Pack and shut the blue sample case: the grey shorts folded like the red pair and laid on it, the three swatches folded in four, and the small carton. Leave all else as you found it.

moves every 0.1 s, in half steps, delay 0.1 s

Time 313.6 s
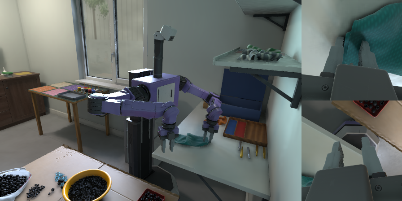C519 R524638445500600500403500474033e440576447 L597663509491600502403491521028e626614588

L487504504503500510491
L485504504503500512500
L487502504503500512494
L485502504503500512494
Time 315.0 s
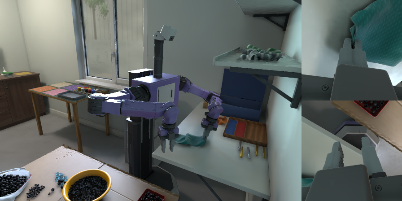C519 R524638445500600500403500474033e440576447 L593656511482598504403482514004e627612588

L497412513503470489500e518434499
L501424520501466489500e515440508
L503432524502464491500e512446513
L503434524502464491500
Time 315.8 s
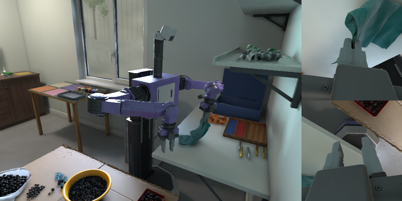C519 R524638445500600500403500474033e440576447 L593629517494600500404494473004e632590591

L503436526502464491500e500448516
L503436526502464491500
L506440528502466493500
L507446531503466495500
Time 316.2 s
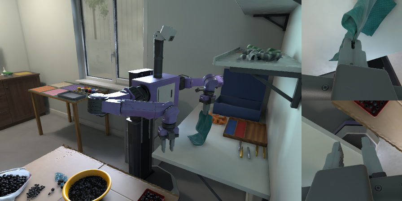C519 R524638445500600500403500474033e440576447 L593618522499600500412499452004e632580595

L507450533503466497500
L508450535504466499500
L508452535504466499500e493464533
L508452535504466499500
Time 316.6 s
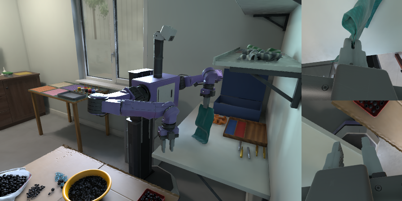C519 R524638445500600500403500474033e440576447 L595609528501600501424501435004e631571600

L507452533503466497500
L507450533503466497500
L508450535501466498500
L507454533501468498500
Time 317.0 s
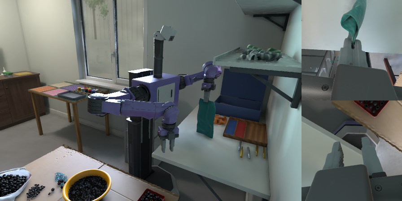C519 R524638445500600500403500474033e440576447 L596600534502600503440504420004e629564606

L506468523501478498500
L503484512
hold
hold
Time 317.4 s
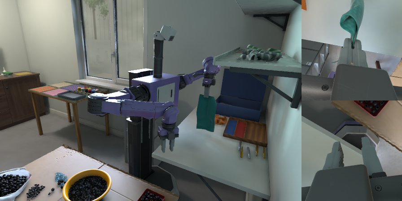C519 R524638445500600500403500474033e440576447 L597595538502600504450505413004e626559611

hold
hold
hold
hold
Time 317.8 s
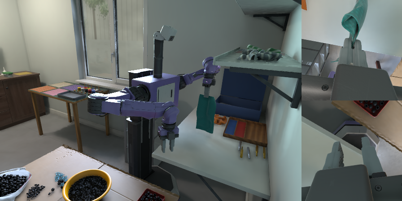C519 R524638445500600500403500474033e440576447 L597595538502600504450505414004e626559611

hold
hold
hold
hold
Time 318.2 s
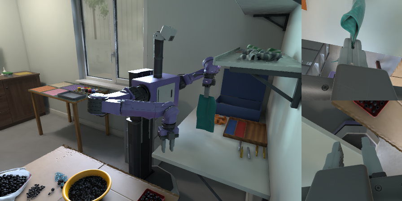C519 R524638445500600500403500474033e440576447 L597595538502600504450505414004e626559611

hold
hold
hold
hold
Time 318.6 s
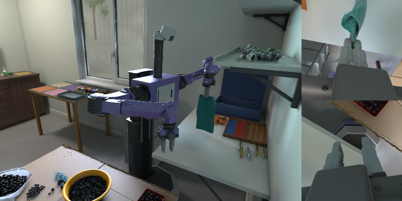C519 R524638445500600500403500474033e440576447 L597595538502600504450505414004e626559611

hold
hold
hold
hold
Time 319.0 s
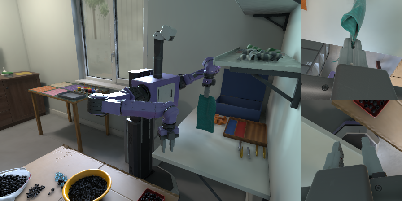C519 R524638445500600500403500474033e440576447 L597595538502600504450505414004e626559611

hold
L495516483506498498500
L490532463509496495500e505500445
L488546447513494494500e505500422
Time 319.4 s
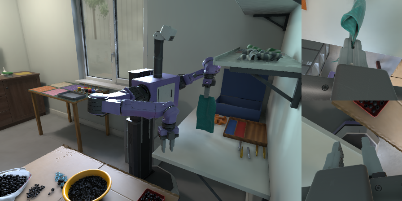C519 R524638446500600499403500474033e440576447 L596596537503600506450506413004e626559610

L486550444511494493500e503504420
L482556443511496493500e500506417
L478562442509498493500
L475566439509498493500
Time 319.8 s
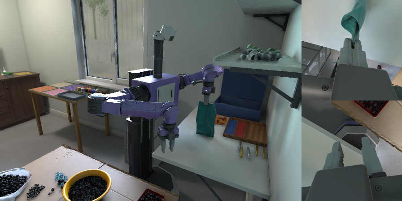C519 R524638445500600500403500474033e440576447 L594604528506599513453514413004e627559596

L474568435509498495500
L474568435509498495500e483524409
L474568435509498495500e481534410
L474568437
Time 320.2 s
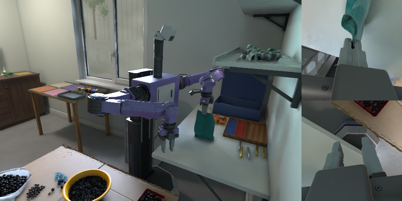C519 R524638445500600500403500474033e440576447 L589617515509598520455522413004e625562580

L474568435501498498500
L474566435499498498500
L471566433e471546431
L472566435500498500500e467548432
